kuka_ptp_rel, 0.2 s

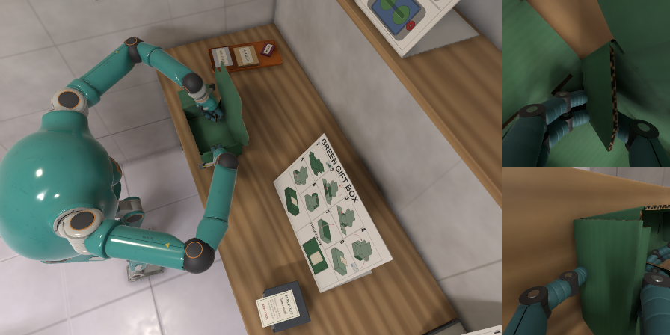R joints 111 64 -77 101 113 -55 -35, 529 -30 883, 2 57 -82, -1 82 57, 11, tips 0 -6 145, 12 21 145, -12 23 144. L joints 103 65 -63 105 -103 85 18, 579 170 868, 30 -3 -95, 67 -71 23, 0, tips 0 11 146, 12 -6 145, -12 -2 142. Torso joints 366. Base. Camera 399 -648 1979, 19 44 -88, 94 -35 3

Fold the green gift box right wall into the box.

R: PTP_REL {A1 6.24, A2 -4.36, A3 -4.11, A4 -1.90, A5 -5.20, A6 -6.94, A7 7.21}
R: GRIP(0.0)
L: PTP_REL {A1 -0.13, A2 0.13, A3 0.03, A4 -0.10, A5 0.05, A6 -0.17, A7 -0.22}
